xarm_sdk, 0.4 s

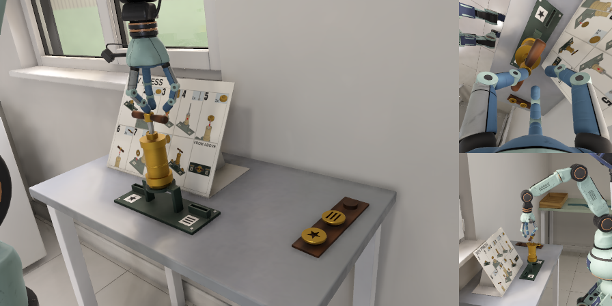R 460 110 256, -2 1 -100, 99 -16 -2, 33, tips 0 -22 143, 23 13 147, -23 13 147. Base. Camera -165 -443 470, 79 47 -39, 48 -88 -8
arm.set_servo_cartesian([460.1, 110.0, 256.4, -178.6, -0.2, 80.7])
arm.set_gripper_position(200)
arm.move_thumb(0.0, -21.7, 142.8)
arm.move_index(23.0, 12.9, 146.9)
arm.move_middle(-22.6, 13.0, 146.7)
base.move(0.0, 0.0, 0.0)

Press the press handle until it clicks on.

arm.set_servo_cartesian([458.7, 109.8, 260.4, -179.7, 0.1, 80.7])
arm.set_gripper_position(230)
arm.move_thumb(0.0, -29.8, 149.5)
arm.move_index(23.6, 13.3, 146.8)
arm.move_middle(-22.7, 12.9, 146.8)
base.move(0.1, 0.0, 0.0)
